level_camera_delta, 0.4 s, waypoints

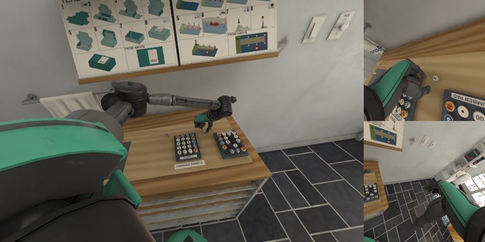R 337 3 170, 0 100 0, 68 0 74, 96, tips 15 -12 123, 21 106 124, 4 106 125, -13 107 122, -28 104 102. L 74 472 475, 1 100 0, 69 -1 -72, 12, tips 15 -28 125, 15 -66 125, 7 -44 74, -10 -40 66, -21 -40 59. Base. Head 43 34. Camera 1284, -7 65 76, 99 10 0

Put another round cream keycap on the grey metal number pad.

R499500500 L503523521501497500500t500500500i499499500m500500500r500500500l500500501 B500500500
